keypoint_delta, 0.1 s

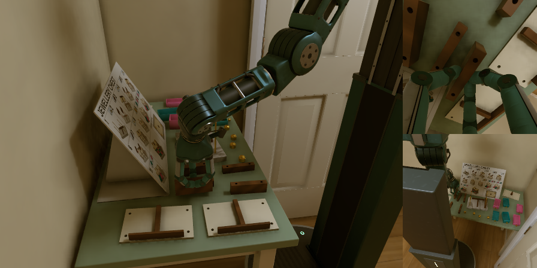R -23 479 589, 0 100 0, 14 0 -99, 8, tips 0 -23 153, 6 3 148, -6 3 147. Base. Camera 1331, 0 49 87, 100 1 0

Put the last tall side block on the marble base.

R500486500498500512502500488t500538476i478483479m521485482 B500500500
